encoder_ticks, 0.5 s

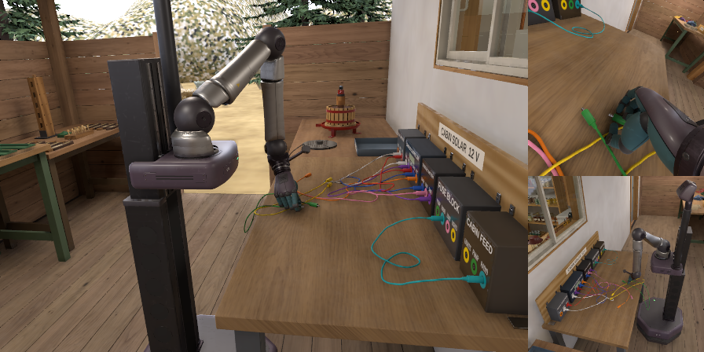R joints -48 57 5 119 117 -47 28, 345 144 797, 34 1 -94, 3 -100 0, 12, tips 18 28 106, 18 66 108, 7 44 74, -10 40 66, -21 39 59. Torso joints 726. Base. Camera 429 -1015 1309, -16 93 -32, 99 15 -5
1503,2691,2101,3400,3377,1513,2363,12,18,28,106,18,66,108,7,44,74,-10,40,66,-21,39,59,726,0,0,2048

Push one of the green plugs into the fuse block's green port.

1495,2696,2103,3407,3375,1517,2379,12,17,28,106,18,66,108,5,43,75,-10,40,65,-21,39,59,726,0,0,2048
